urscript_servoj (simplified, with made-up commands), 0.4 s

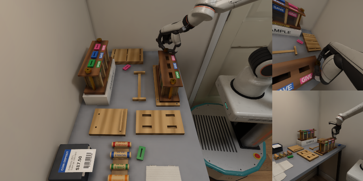R joints 7 -14 128 -47 44 46, 522 -120 133, 3 -2 -100, 75 -67 4, 9, tips 24 45 154, 26 88 156, 9 64 89, -14 60 80, -31 59 72. Torso joints 377. Base. Camera 610 644 620, 9 -67 -73, -100 -10 -3
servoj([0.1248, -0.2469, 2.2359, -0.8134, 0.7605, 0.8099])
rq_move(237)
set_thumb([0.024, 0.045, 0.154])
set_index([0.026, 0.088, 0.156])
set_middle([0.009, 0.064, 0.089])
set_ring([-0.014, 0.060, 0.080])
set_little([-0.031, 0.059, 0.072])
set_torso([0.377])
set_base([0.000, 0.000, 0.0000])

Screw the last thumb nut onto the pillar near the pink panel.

servoj([-0.0361, -0.0640, 2.0608, -1.1259, 1.3176, 1.3299])
rq_move(255)
set_thumb([0.025, 0.054, 0.151])
set_index([0.027, 0.079, 0.152])
set_ring([-0.014, 0.061, 0.079])
set_little([-0.030, 0.059, 0.072])
set_base([0.000, 0.000, -0.0001])
